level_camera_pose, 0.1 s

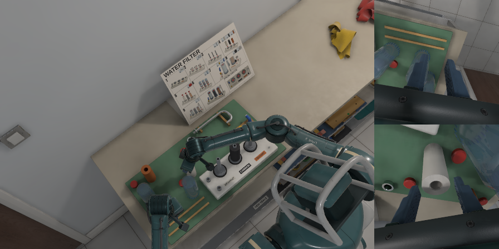R -191 1442 581, -26 96 10, -36 0 -93, 54. L -237 1331 321, 0 100 0, -78 0 -62, 28. Base. Camera 2393, -12 88 47, 99 13 0
R452861395474596510464500407054 L441833330500600500422500438028 B500500500

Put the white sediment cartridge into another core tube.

R452866395474596511463500407054
